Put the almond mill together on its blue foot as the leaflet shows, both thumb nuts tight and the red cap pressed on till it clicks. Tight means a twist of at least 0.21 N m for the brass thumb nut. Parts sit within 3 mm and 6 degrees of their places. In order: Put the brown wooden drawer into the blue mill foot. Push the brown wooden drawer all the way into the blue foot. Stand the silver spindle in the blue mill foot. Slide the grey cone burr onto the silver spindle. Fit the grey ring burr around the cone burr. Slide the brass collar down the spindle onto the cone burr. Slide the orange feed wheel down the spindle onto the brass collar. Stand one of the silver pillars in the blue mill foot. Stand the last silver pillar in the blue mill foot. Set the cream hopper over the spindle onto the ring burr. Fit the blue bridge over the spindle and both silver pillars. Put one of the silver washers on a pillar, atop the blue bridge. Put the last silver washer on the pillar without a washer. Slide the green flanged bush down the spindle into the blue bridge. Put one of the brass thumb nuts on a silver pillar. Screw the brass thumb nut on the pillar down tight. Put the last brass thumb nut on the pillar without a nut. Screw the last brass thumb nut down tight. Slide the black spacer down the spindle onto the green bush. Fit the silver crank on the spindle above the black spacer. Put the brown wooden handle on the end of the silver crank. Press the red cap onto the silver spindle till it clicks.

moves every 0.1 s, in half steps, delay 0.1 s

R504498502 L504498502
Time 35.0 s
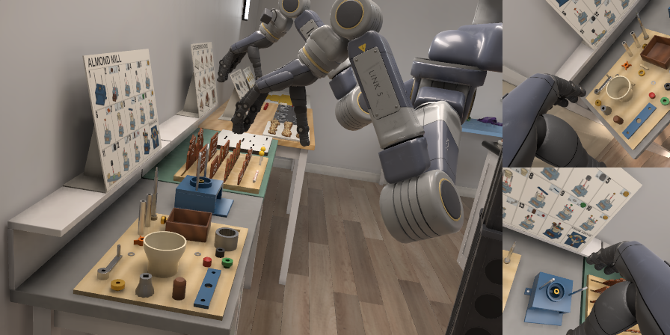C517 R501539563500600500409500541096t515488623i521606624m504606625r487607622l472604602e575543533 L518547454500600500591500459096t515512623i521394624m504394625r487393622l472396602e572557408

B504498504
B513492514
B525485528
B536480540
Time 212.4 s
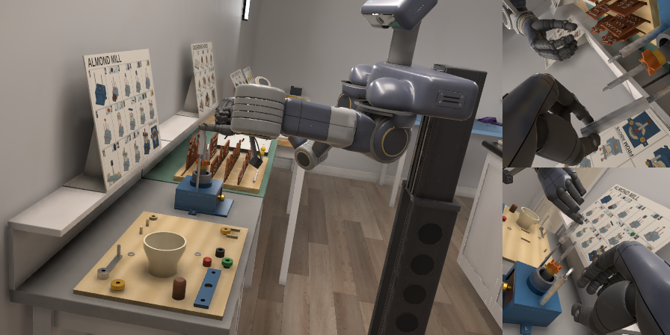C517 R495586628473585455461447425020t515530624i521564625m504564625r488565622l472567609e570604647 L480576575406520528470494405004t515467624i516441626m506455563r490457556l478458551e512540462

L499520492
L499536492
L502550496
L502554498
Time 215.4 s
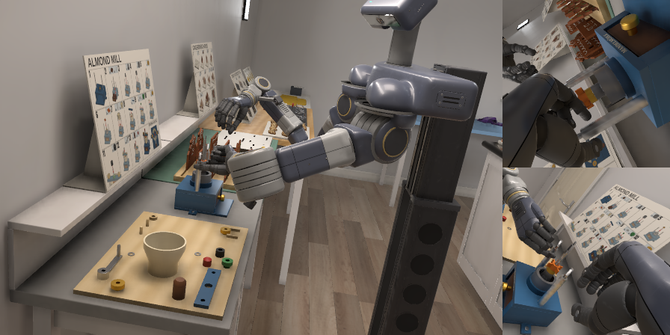C517 R495586628473585455461447425020t515530624i521564625m504564625r488565622l472567609e570604647 L480604574406520528470494405014t515473624i515433625m507457574r490460564l478460558e514569460

L522488492l501501501
L533480484500498498500
L542474471
L541474455497490492500
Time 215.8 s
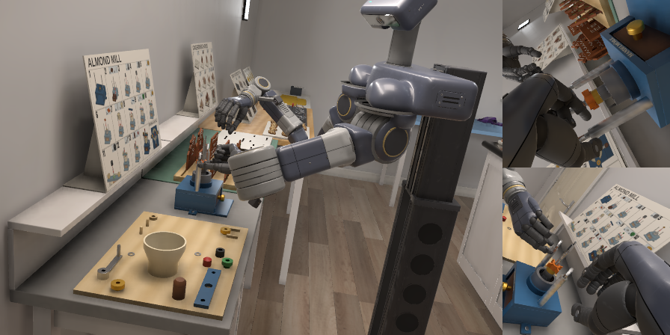C517 R495586628473585455461447425020t515530624i521564625m504564625r488565622l472567609e570604647 L484602572406521528471495405014t515473624i515433625m507456574r490460566l479461559e515568459

L534480439496478478500e503452480
L525490436494474474500e501448482
L518494445496476478500
L511496463499482484500
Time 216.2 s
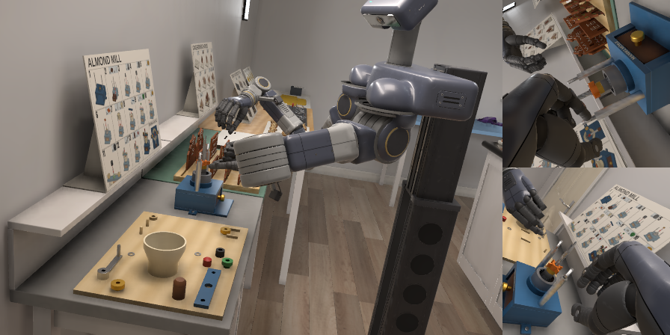C517 R495586627473585455461447425020t515530624i521564625m504564625r488565622l472567609e570604647 L491598559407535513484495401014t515473624i515433625m507456574r490460566l479461560e516558452

L505498484
hold
hold
hold
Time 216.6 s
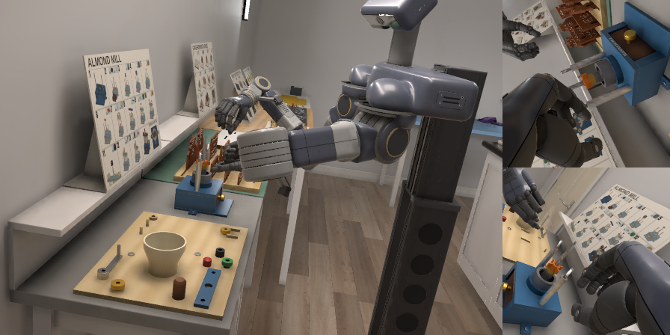C517 R495586628473585455461447425020t515530624i521564625m504564625r488565622l472567609e570604647 L492598555409540508490495401014t515473624i515433625m507456574r490460566l479461560e517557452

Lt500501501i500498501
Lt500509502i500489502m499499509
Lt500522502i503478502m498486535
Lt500532499i506469499m497460547
Lt500529497i507475497m499443537
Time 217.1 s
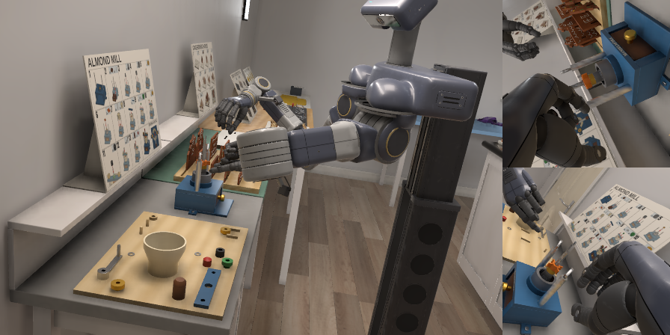C517 R495586627473585455461447425020t515530624i521564625m504564625r488565622l472567609e570604647 L492598555409540508490495401054t515494626i518409628m504442610r490460566l479461560e517557452

Li506485496m502459515
Lm502477501
Lm502489500
hold
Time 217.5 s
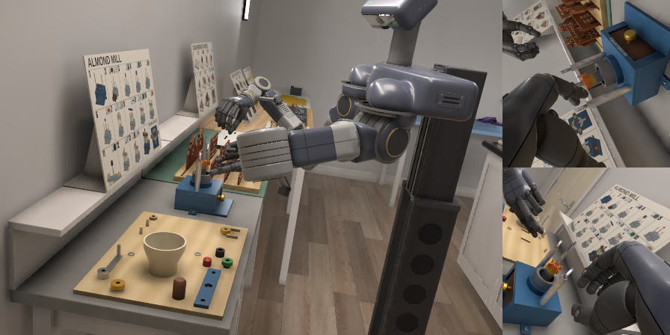C517 R495586627473585455461447425020t515530624i521564625m504564625r488565622l472567609e570604647 L492598555409540508490495401096t515512623i523398626m506397625r490460566l479461560e517557452

Lm500497500
hold
L499500484500494494500i500496499
L489502459499482482500
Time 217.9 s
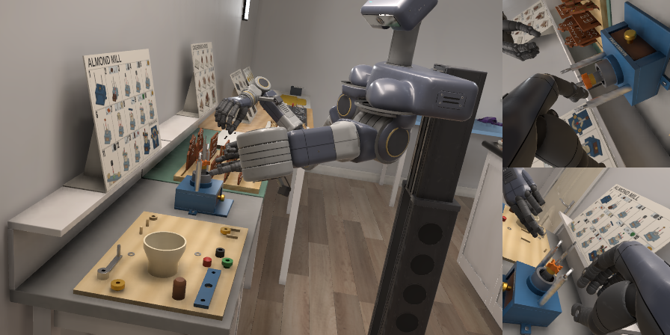C517 R495586628473585455461447425020t515530624i521564625m504564625r488565622l472567609e570604647 L492598554409541506491495401096t515512623i524398625m506394625r490460566l479461560e517556451

L481506435502470470500
Re500500500 L476508420503462464500e531456460
L474508412507460459500e541448455
L471508410509458459500
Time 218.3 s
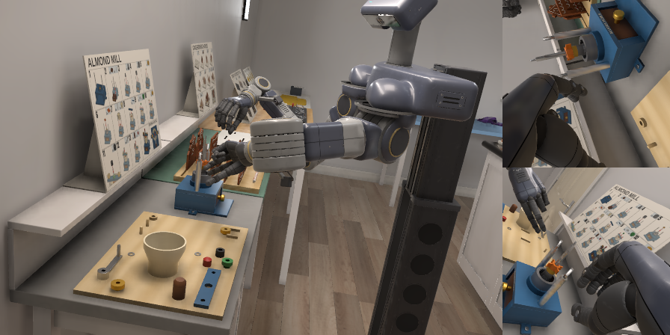C517 R495586627473585455461447425020t515530624i521564625m504564625r488565622l472567609e570604647 L487601537424564485516497401096t515512623i524395624m506394625r490460566l479461560e524547443

L471508410513458459500
L471510408515458461500
L471510408517460463500
L471510406521460464500e562470463
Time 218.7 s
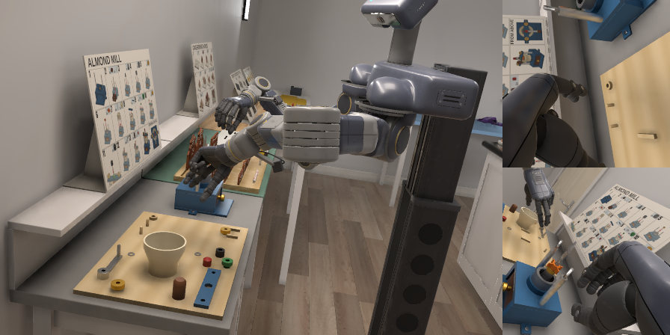C517 R495586627473585455461447425020t515530624i521564625m504564625r488565622l472567609e570604646 L481604516454585474545497411096t515512623i524394624m506394625r490460566l479461560e536540433

L471510406524458466500e558480468
L473510406526458468500e554494472
L473512406530458470500e550508474
L473514404532458474500e545524479
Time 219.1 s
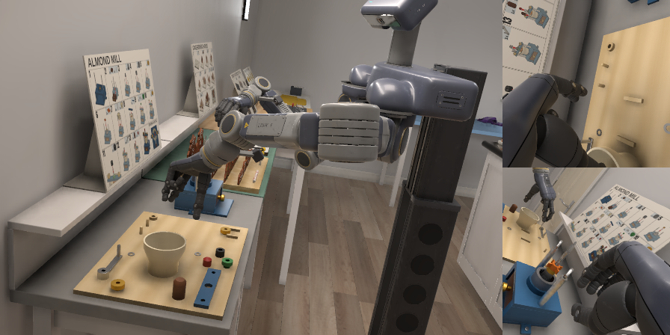C517 R495586627473585455461447425020t515530624i521564625m504564625r488565622l472567609e570604647 L475607496484597483571499430096t515512623i524394624m506394625r490460566l479461560e549538426

L476512414528464478500e537534481
L483508431525472482500e529530486
L491504457517482489500
L497502482506492496500
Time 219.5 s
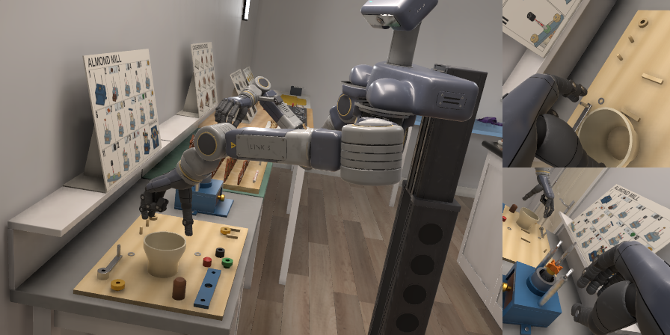C517 R495586627473585455461447425020t515530624i521564625m504564625r488565622l472567609e570604647 L471609481500600500584500447096t515512623i524394624m506394625r490460566l479461560e556544423

L500500496500498500500
hold
hold
hold
hold
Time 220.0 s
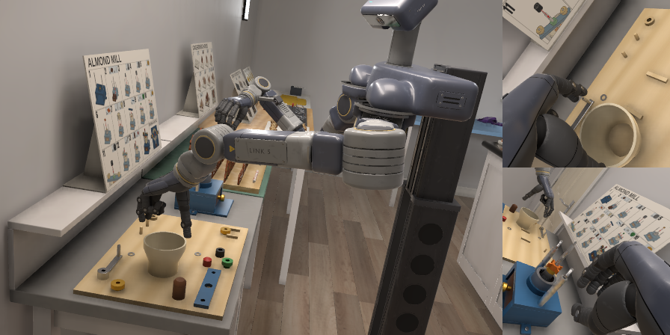C517 R495586627473585455461447425020t515530624i521564625m504564625r488565622l472567609e570604647 L471609480500600500585500447096t515512623i524394624m506394625r490460566l479461560e556545423

hold
L504498502
hold
L502500502
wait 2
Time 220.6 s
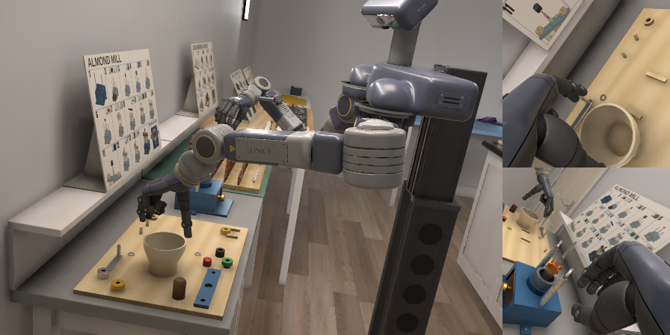C517 R495586627473585455461447425020t515530624i521564625m504564625r488565622l472567609e570604647 L471609481500600500585500447096t515512623i524394624m506394625r490460566l479461560e556545423

L502516500
L502532500500498500500
L500534500
L500530500
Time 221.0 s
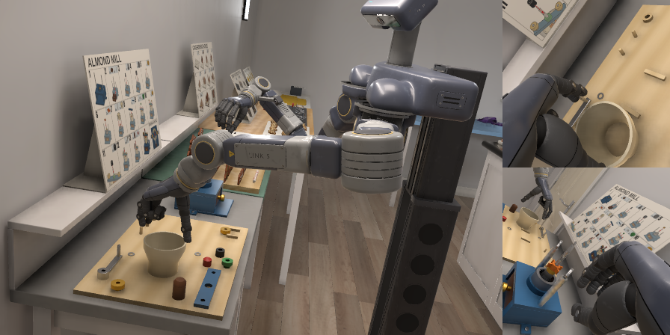C517 R495586627473585455461447425020t515530624i521564625m504564625r488565622l472567609e570604647 L471614481500600500585500448096t515512623i524394624m506394625r490460566l479461560e555548423

L502526500
L504520500
L504510500
L502502500
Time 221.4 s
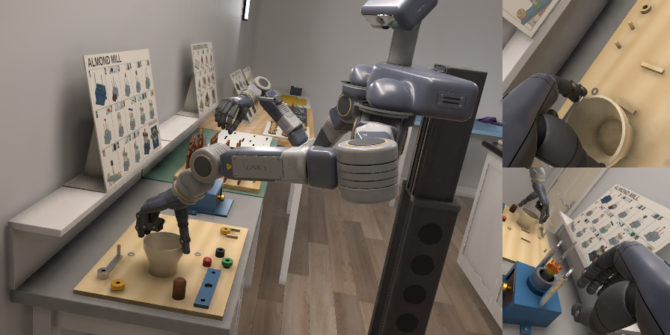C517 R495586627473585455461447425020t515530624i521564625m504564625r488565622l472567609e570604647 L471620481500600500585500448096t515512623i524394624m506394625r490460566l479461560e555550423

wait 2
Lt500492501i500503501m500504500
Lt500491501i500504501m500505500
Lt500492501i500505501m500505500
Lt500494500i500505500m500505500
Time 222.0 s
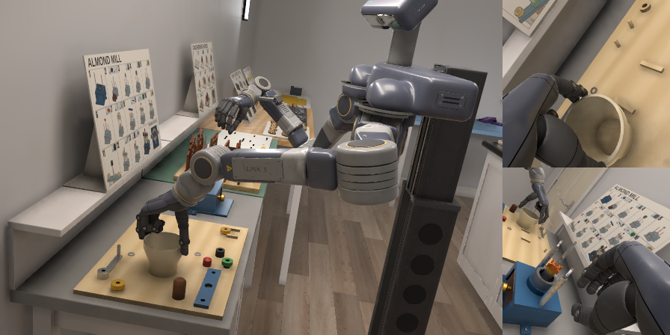C517 R495586627473585455461447425020t515530624i521564625m504564625r488565622l472567609e570604647 L471620481500600500585500448092t515504624i523398625m506398625r490460566l479461560e555551423

Lt500499500i501500500m500505500
Li500499500m500501500
Lt500492501i500504501m500503500
Lt500484502i499508502m500506501r500500497l500500498
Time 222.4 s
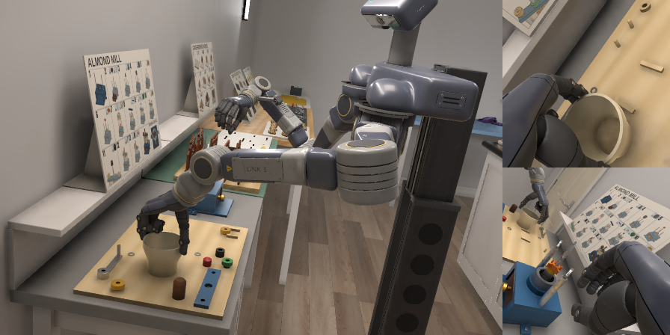C517 R495586627473585455461447425020t515530624i521564625m504564625r488565622l472567609e570604647 L471620481500600500585500448090t515504624i524399625m506400625r490460566l479461560e555551423

Lt500479502i499510502m500509501l501500497
Lt500480501m500510500r500500497
Lr500500497l501499497
Lr500500497
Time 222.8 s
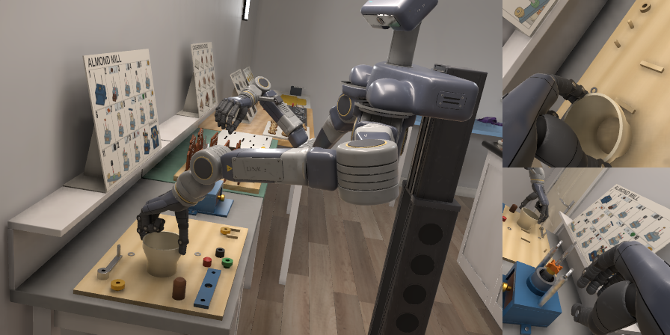C517 R495586627473585455461447425020t515530624i521564625m504564625r488565622l472567609e570604647 L471620481500600500585500448086t515501625i524400626m506401625r490460562l479461556e555551423

Lr500500497l500500498
L502494500r500500497l500500498
Re498500498 L502472500e500482500
L502450506r500499498l500499498e498466502
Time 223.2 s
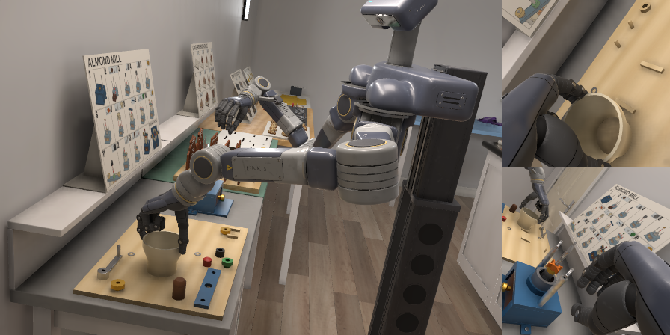C517 R495586627473585455461447425020t515530624i521564625m504564625r488565622l472567609e570604647 L471619481500600500585500448086t515501625i524400626m506401625r491460559l479460554e555550423

L504446530e488464505
L506452558e473464512
L508454580r499499499l500499499e459460519
L509452594e448458528
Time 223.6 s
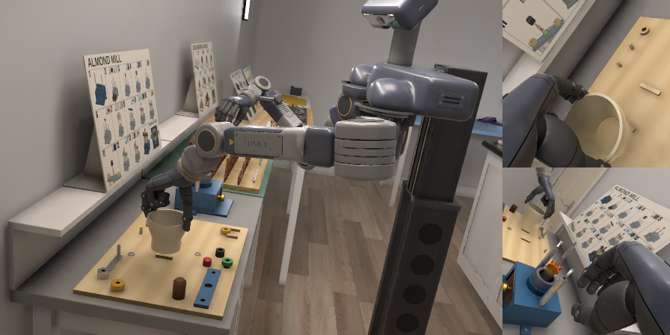C517 R495586627473585455461447425020t515530624i521564625m504564625r488565622l472567609e569604647 L472607492500600500585500448086t515501625i524400626m506401625r490459557l479459552e550540425

L509448598e444474530
L509450598r500499499e440496532
L511450595e436510537
L509448596e433506543
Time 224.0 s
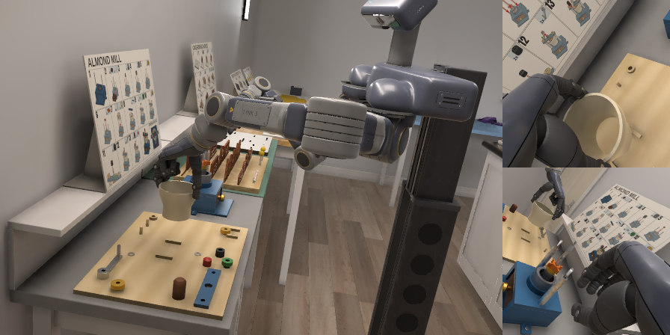C517 R495586627473585455461447425020t515530624i521564625m504564625r488565622l472567609e569604647 L473597511500600500585500448086t515501625i524400626m506401625r490458556l478459551e541537431

L509448596e430504553
L509448596e432494561
L511448595e439476569
L511448595e445464574
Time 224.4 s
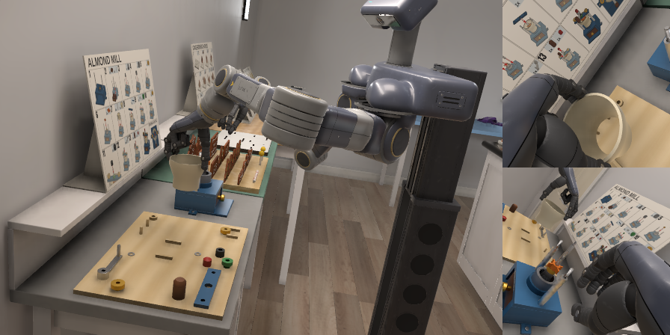C517 R495586627473585455461447425020t515530624i521564625m504564625r488565622l472567609e569604647 L475584535500600500585500448086t515501625i524400626m506401625r490458556l478459551e523535446

L509448596e450464580
L509448594e456466585
L511448593e464468587
L511448595e464484591
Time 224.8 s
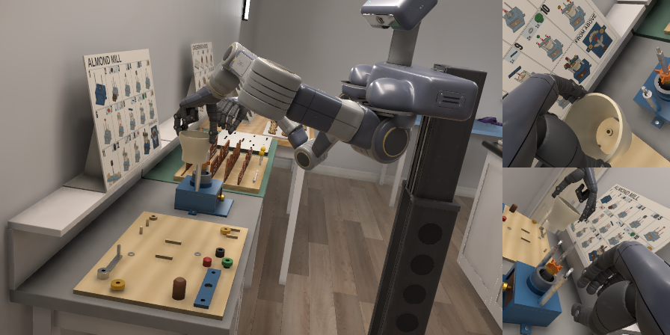C517 R495586628473585455461447425020t515530624i521564625m504564625r488565622l472567609e569604647 L477573556500600499585499448086t515501625i524400626m506401625r490458556l478459551e513527464

L509448596e465498597
L509452596
L511466593
L510482587
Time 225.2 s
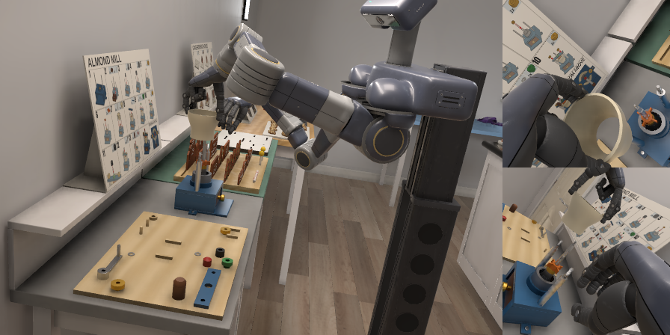C517 R495586628473585455461447425020t515530624i521564625m504564625r488565622l472567609e569604647 L479564578501600499585499448086t515501625i524400626m506401625r490458556l478459551e508525486

L507512566e495504565
L505544538e494516534
L503568512e491530511
L502580500e490534499
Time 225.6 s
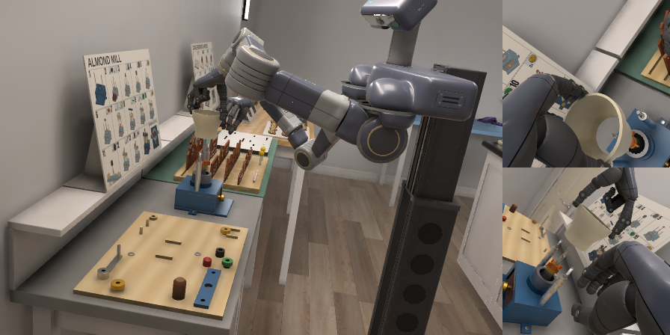C517 R495586628473585455461447425020t515530624i521564625m504564625r488565622l472567609e569604647 L480572588500600499585499448086t515501625i524400626m506401625r490458556l478459551e507528495

L502580496
L502572498
L502562498
L504552498
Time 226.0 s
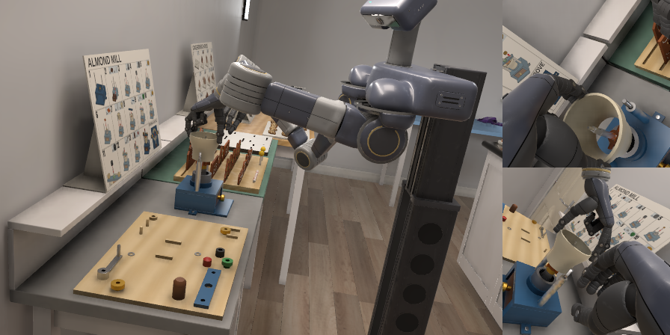C517 R495586628473585455461447425020t515530624i521564625m504564625r488565622l472567609e569604647 L480588588500600499585500448086t515501625i524400626m506401625r490458556l478459551e505536495

L504530498
hold
hold
hold
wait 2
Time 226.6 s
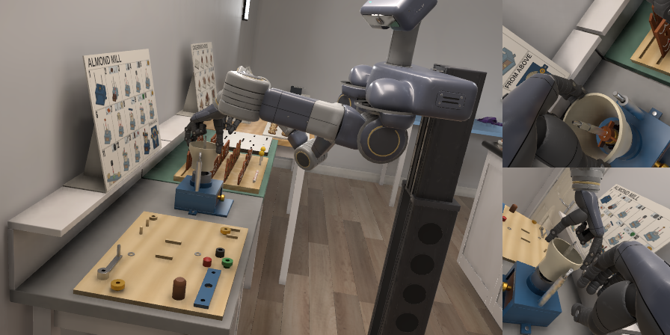C517 R495586628473585455461447425020t515530624i521564625m504564625r488565622l472567609e569604647 L480592588500600500585500448086t515501625i524400626m506401625r490458556l478459551e504539495

hold
L502496496
L502496494
L502498496
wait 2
L500502500498500498500
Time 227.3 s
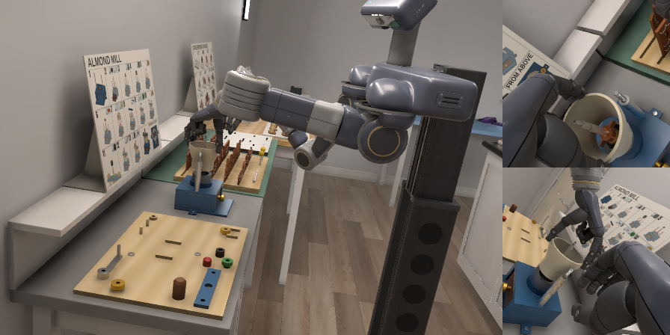C517 R495586628473585455461447425020t515530624i521564625m504564625r488565622l472567609e569604647 L480592588500600500585500448086t515501625i524400626m506401625r490458556l478459551e504539494

L496506500498500494500
L494506502497500492500e499502514
L496506502495500492500e501498512
L496506500496500494500
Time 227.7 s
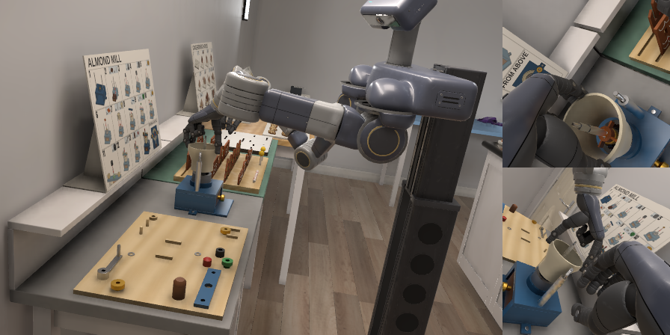C517 R495586628473585455461447425020t515530624i521564625m504564625r488565622l472567609e569604646 L479594589505600497585495448086t515501625i524400626m506401625r490458556l478459551e504539497

L496506500498500494500
L498506500
L500508498
L504506496
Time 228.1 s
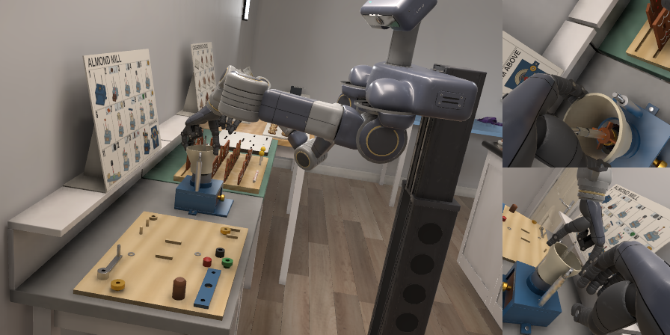C517 R495586628473585455461447425020t515530624i521564625m504564625r488565622l472567609e569604647 L478596589508600495585491448086t515501625i524400626m506401625r490458556l478459551e504540498

L508500495
L508498495
L506498496
L506502494502500504500
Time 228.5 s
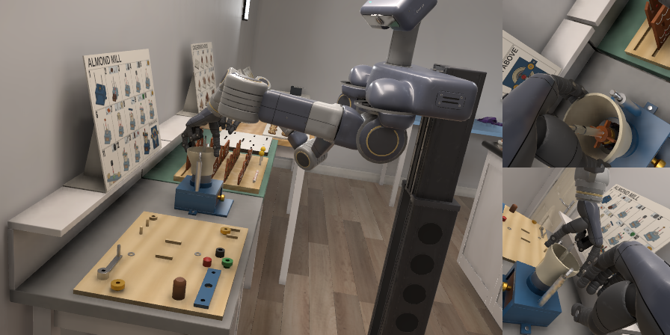C517 R495586628473585455461447425020t515530624i521564625m504564625r488565622l472567609e569604647 L479596589508600496585491448086t515501625i524400626m506401625r490458556l478459551e504540498

L508504493505500508500
L508504493505500510500
L508502495505500510500
L506502496504500506500
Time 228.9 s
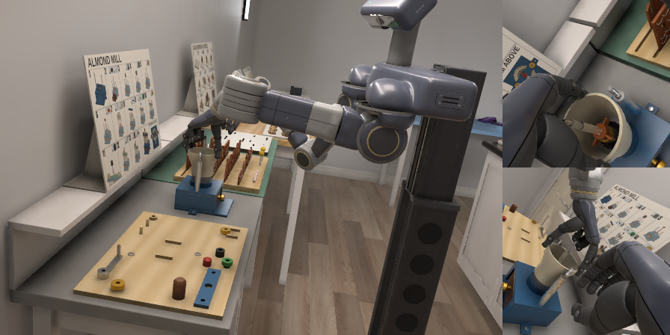C517 R495586628473585455461447425020t515530624i521564625m504564625r488565622l472567609e569604647 L480597588502600498585497448086t515501625i524400626m506401625r490458556l478459551e504541495

hold
hold
hold
L504508498
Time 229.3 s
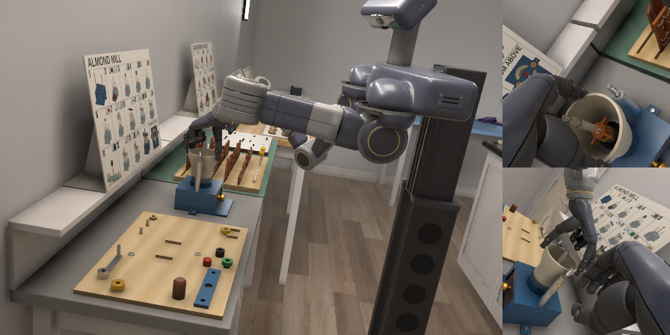C517 R495586628473585455461447425020t515530624i521564625m504564625r488565622l472567609e569604647 L480598588501600500585499448086t515501625i524400626m506401625r490458556l478459551e504541494

L504520498
L502522498
L502514498
L502506498
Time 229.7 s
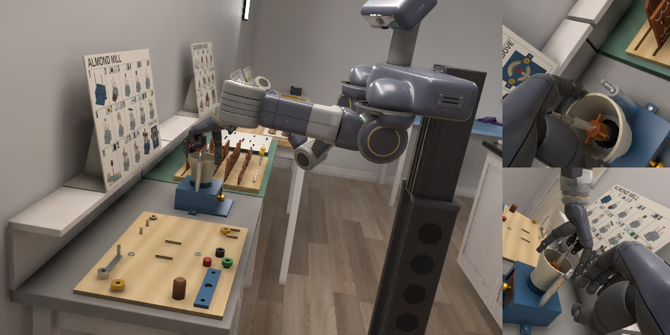C517 R495586628473585455461447425020t515530624i521564625m504564625r488565622l472567609e569604647 L480602588501600500585499448086t515501625i524400626m506401625r490458556l478459551e504543495

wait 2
L502500498t501491501i500504501m500505501
Lt501500500i500501500m500501500
Lt500501500i500499500m500499500
Lt500502500i500497500m500497500
Lt500503500i500496499m500496500
Lt500508499m500494500r500501502l500501502
Li500498499r500503503l500501504
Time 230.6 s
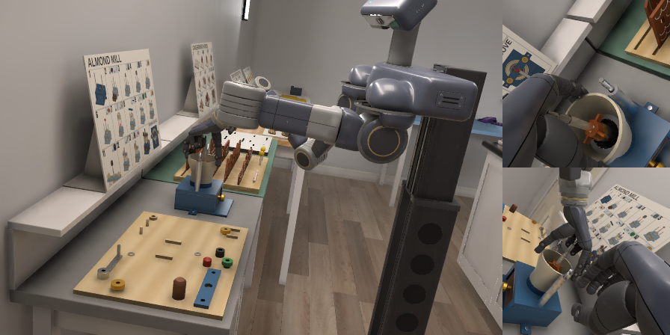C517 R495586628473585455461447425020t515530624i521564625m504564625r488565622l472567609e569604647 L480602588501600500585499448095t515506624i524396625m506397625r490458556l478459551e504544495

Lr500501506l500501503
Li500499500r500500504l501501505
Lr500500503
Lr500500502l501501504
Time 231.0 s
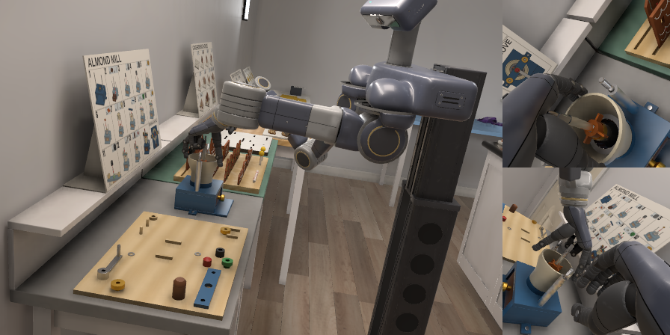C517 R495586628473585455461447425020t515530624i521564625m504564625r488565622l472567609e569604647 L480602588501600500585499448096t515512623i524394624m506393625r490460562l479460557e504544495

Lr500500502l500500502
Lr500500502l500500501
Lr500500502
hold
Lr500500501
hold
L502488498e500490504
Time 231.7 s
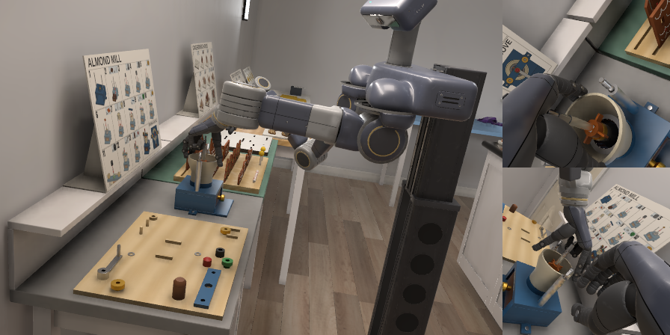C517 R495586628473585455461447425020t515530624i521564625m504564625r488565622l472567609e569604647 L480602588501600500585499448096t515512623i524394624m506393625r490460566l479461559e504543495

L502468498e502478502
L502444498e504472500
L504424498e506466500
L502420498e506464500
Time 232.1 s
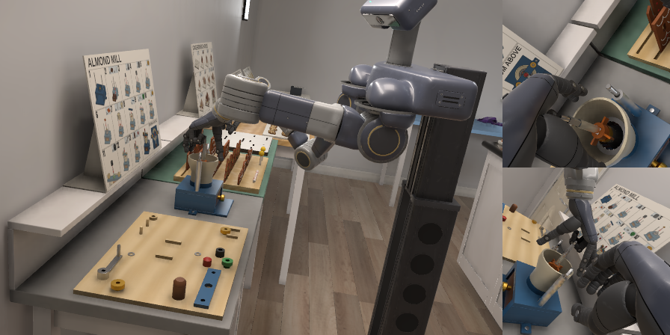C517 R495586628473585455461447425020t515530624i521564625m504564625r488565622l472567609e569604647 L480594588501600500585499448096t515512623i524394624m506393625r490460566l479461559e505537494

L502434498e506470500
L502458498
L502482498
L502494498
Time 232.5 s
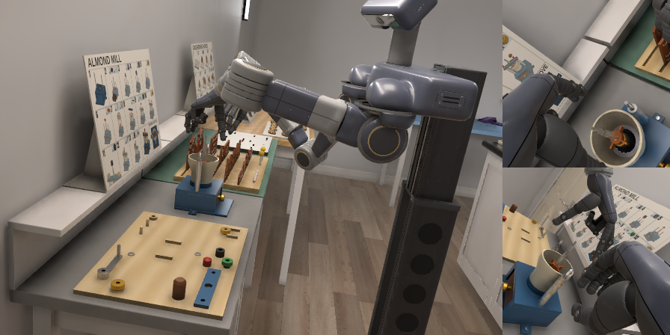C517 R495586628473585455461447425020t515530624i521564625m504564625r488565622l472567609e569604647 L480582588501600500585499448096t515512623i524394624m506393625r490460566l479461559e505532494

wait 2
Li499500500m500501500
Li497500500m500515500
Li494500500m499547485
Li493500499m500555465
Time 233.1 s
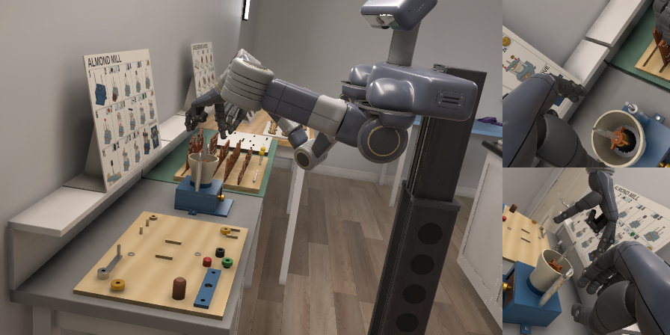C517 R495586628473585455461447425020t515530624i521564625m504564625r488565622l472567609e569604647 L480581588501600500585499448096t515512623i522394624m506404625r490460566l479461559e505532495

Lm501540454
Lm502517465
hold
hold
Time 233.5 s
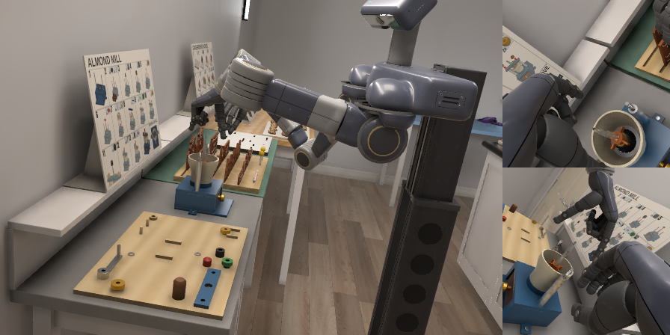C517 R495586628473585455461447425020t515530624i521564625m504564625r488565622l472567609e569604647 L480581588501600500585499448073t515512623i516395623m506455580r490460566l479461559e505532495

Lm500500499
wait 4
L503500492t500499500i499502501
L506510468500498502500t500491501i499516501
L510522439500494502500t500488501i500518497
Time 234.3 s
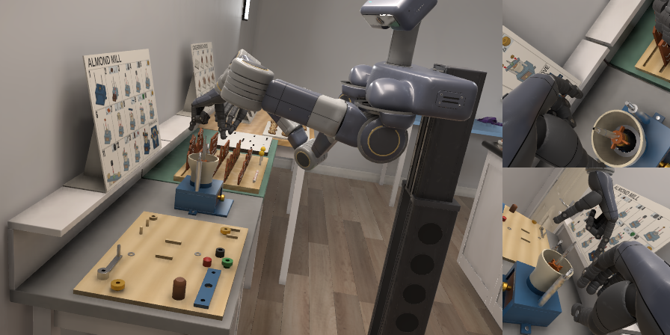C517 R495586628473585455461447425020t515530624i521564625m504564625r488565622l472567609e569604647 L480582587501600500585499448070t515511623i515396624m506456575r490460566l479461559e505533492

L514530415500490500500t500487500i500514495e507504425
L517534401500490498500t500488494i501512484e512508417
L517536399500490500500t500487486i501511486e518512412
L517538401500490500500t501489484i501508490e524512414
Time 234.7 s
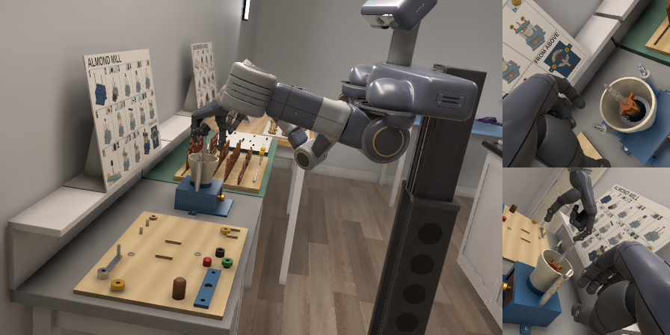C517 R495586627473585455461447425020t515530624i521564625m504564625r488565622l472567609e569604647 L483589568500600500589500454040t515493621i516420613m506456575r490460566l479461559e508535474

L517538401500490500500t501490488e530514416
L517536401498490500500t500495495e536514415
L517536399498490498500t500497498e544516415
L517538399500492498500e554514416
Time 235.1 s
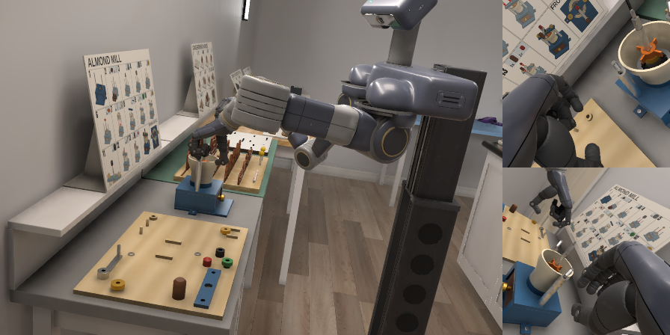C517 R495586628473585455461447425020t515530624i521564625m504564625r488565622l472567609e569604647 L486597546500600500592500461027t516482607i516425608m506456575r490460566l479461559e516538454

L517538401500490500500
L517536401498490500500
L515536401498490500500e573514429
L515536401500490500500e583514432
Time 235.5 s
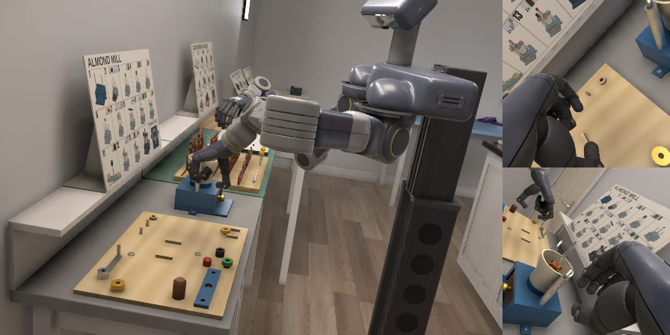C517 R495586627473585455461447425020t515530624i521564625m504564625r488565622l472567609e569604647 L489606524500600500595500468026t516481606i516425608m506456575r490460566l479461559e531541437

L517536401500490500500e592514435
L517538401500490500500e593514449
L517538401500490500500e595506457
L517536401500490500500
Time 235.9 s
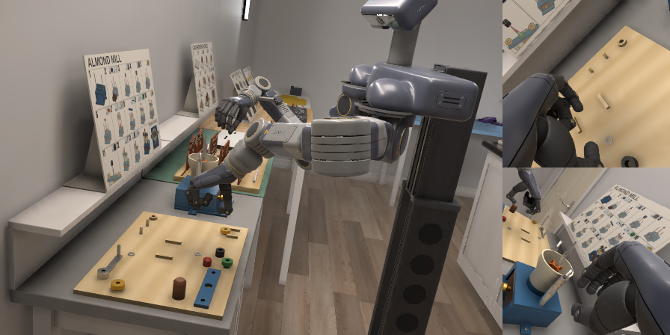C517 R495586627473585455461447425020t515530624i521564625m504564625r488565622l472567609e569604647 L492614502500600500597500475026t516481606i516425608m506456575r490460566l479461559e552544424

L517536403498490500500
L517536403498490500500
L515536403500490500500e578490490
L515536405500490500500
